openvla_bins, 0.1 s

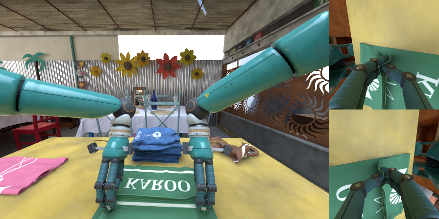R 91 219 262, -4 94 -34, -3 -34 -94, 0, tips 0 -5 146, 12 -1 146, -12 3 146. L -135 220 270, -2 94 -34, 5 34 94, 0, tips 0 0 144, 12 -4 147, -12 -3 147. Base. Head 0 10. Camera 1098, 0 -98 -17

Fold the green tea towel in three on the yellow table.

128 126 127 129 128 127 0 128 128 128 128 128 128 128 128 128 128 126 127 128 128 128 0 128 128 128 128 128 128 128 128 128 128 128 128 128 128
